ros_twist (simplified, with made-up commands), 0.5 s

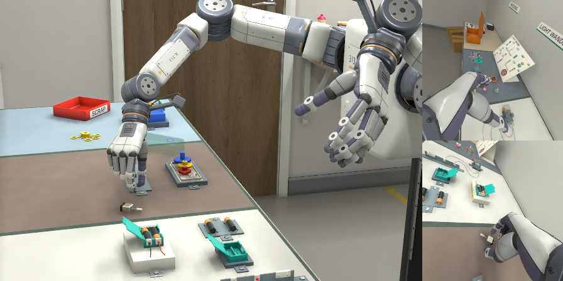R 621 -99 60, -6 10 -99, 54 84 5, 21, tips 15 22 124, 15 72 125, 6 44 74, -10 40 66, -21 39 59. L 446 473 350, 77 -12 -63, 2 -98 21, 96, tips 15 12 123, 21 -106 124, 4 -106 125, -13 -107 122, -28 -104 102. Base. Camera 853 1369 652, -25 -92 -31, -96 26 1

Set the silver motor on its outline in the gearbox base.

right_twist: {linear: {x: 0.007, y: 0.005, z: -0.008}, angular: {x: 0.00, y: -0.01, z: -0.04}}
right_gripper: {position: 0.021}
right_thumb: {thumb_x: 0.000, thumb_y: 0.000, thumb_z: 0.000}
right_index: {index_x: 0.000, index_y: 0.000, index_z: 0.000}
right_middle: {middle_x: 0.000, middle_y: 0.000, middle_z: 0.000}
right_ring: {ring_x: 0.000, ring_y: 0.000, ring_z: 0.000}
right_little: {little_x: 0.000, little_y: 0.000, little_z: 0.000}
left_twist: {linear: {x: 0.000, y: 0.000, z: 0.000}, angular: {x: 0.00, y: 0.00, z: 0.00}}
left_gripper: {position: 0.096}
left_thumb: {thumb_x: 0.000, thumb_y: 0.000, thumb_z: 0.000}
left_index: {index_x: 0.000, index_y: 0.000, index_z: 0.000}
left_middle: {middle_x: 0.000, middle_y: 0.000, middle_z: 0.000}
left_ring: {ring_x: 0.000, ring_y: 0.000, ring_z: 0.000}
left_little: {little_x: 0.000, little_y: 0.000, little_z: 0.000}
cmd_vel: {linear: {x: 0.000, y: 0.000}, angular: {z: 0.000}}
